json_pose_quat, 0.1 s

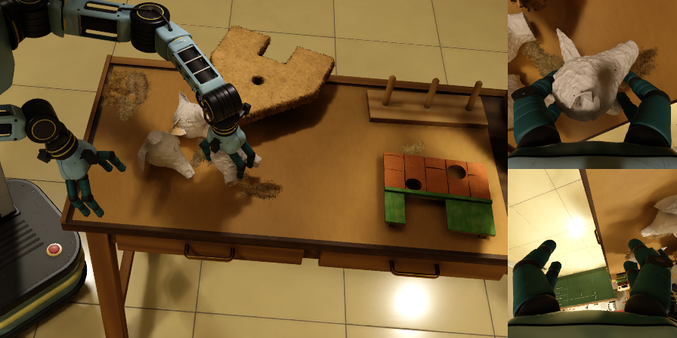R 515 117 156, 31 34 -89, -51 85 14, 99, tips 19 -58 131, 19 58 131, -19 58 131, -19 -58 131. L 566 428 74, -4 17 -98, 97 23 0, 80, tips 18 49 131, 19 -48 131, -19 -43 131, -19 46 132. Camera 1375 -338 1342, -45 47 -76, 67 74 7
{"right": {"position": [0.515, 0.117, 0.156], "rotation": [0.200, -0.246, 0.940, 0.126], "gripper": 0.099, "thumb": [0.019, -0.058, 0.131], "index": [0.019, 0.058, 0.131], "middle": [-0.019, 0.058, 0.131], "ring": [-0.019, -0.058, 0.131]}, "left": {"position": [0.566, 0.428, 0.074], "rotation": [0.070, -0.619, -0.780, -0.053], "gripper": 0.080, "thumb": [0.018, 0.049, 0.131], "index": [0.019, -0.048, 0.131], "middle": [-0.019, -0.043, 0.131], "ring": [-0.019, 0.046, 0.132]}}

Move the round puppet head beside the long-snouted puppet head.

{"right": {"position": [0.515, 0.133, 0.137], "rotation": [0.251, -0.311, 0.903, 0.158], "gripper": 0.100}, "left": {"position": [0.592, 0.382, 0.090], "rotation": [0.070, -0.577, -0.812, -0.054], "gripper": 0.065, "thumb": [0.018, 0.033, 0.131], "index": [0.019, -0.026, 0.131], "middle": [-0.019, -0.024, 0.130], "ring": [-0.019, 0.025, 0.130]}}
